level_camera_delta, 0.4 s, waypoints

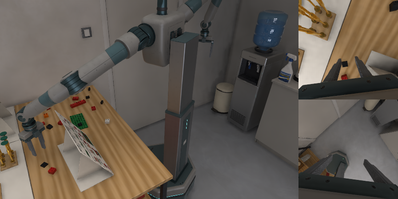R 449 703 1842, 0 100 0, 97 0 -26, 128. L -649 951 962, 1 100 0, 45 -1 89, 54. Base. Camera 1030, 0 53 85, 100 0 0

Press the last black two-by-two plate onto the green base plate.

R501500500 L528538452500496500500 B500500500
